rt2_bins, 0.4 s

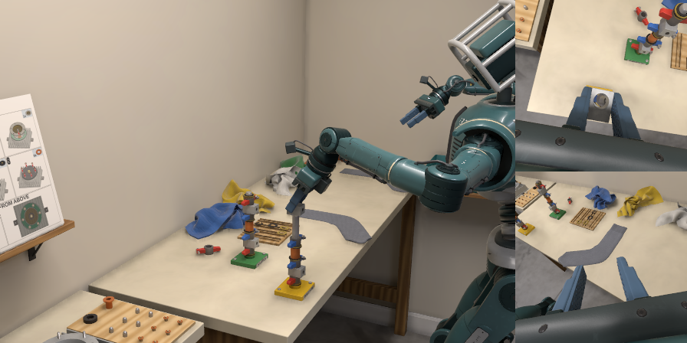R 358 -331 1147, 63 53 -57, 64 -76 -1, 43. L 464 420 1070, 51 -2 -86, -3 -100 0, 27. Base. Camera -115 1796 1605, 42 -86 -29, -90 -44 0

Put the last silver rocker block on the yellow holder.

0 128 128 128 128 128 128 155 129 118 126 129 128 130 203 128 128 128
